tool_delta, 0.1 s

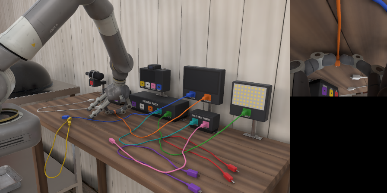R -153 387 1140, -18 94 30, -94 -8 -33, 6, tips 0 -18 156, 30 121 161, 0 12 159, -30 122 159. Base. Camera 392, 0 25 97, 100 0 0

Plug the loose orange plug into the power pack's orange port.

R500501501500500500494t500521486i500492507m500468475r500492506 B500500500
